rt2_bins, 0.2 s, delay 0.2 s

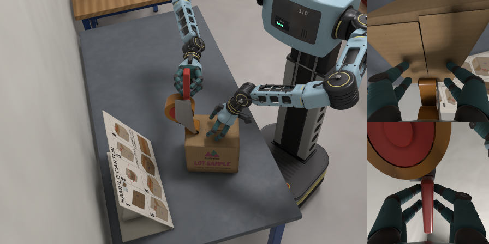R 560 -117 1172, 79 61 0, -61 79 -5, 15, tips 19 -16 130, 19 15 130, -19 15 130, -19 -16 130. L 511 -38 980, 28 -41 -87, 83 56 0, 69, tips 19 43 131, 19 -43 131, -19 -41 131, -19 41 131. Base. Camera 1220 618 2192, -41 -49 -77, -70 71 -7

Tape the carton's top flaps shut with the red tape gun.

0 128 128 128 128 128 128 255 128 128 128 128 128 128 128 128 128 128 128 128 131 131 136 128 128 129 92 128 133 128 128 123 128 128 123 128 128 133 128 128 128 128
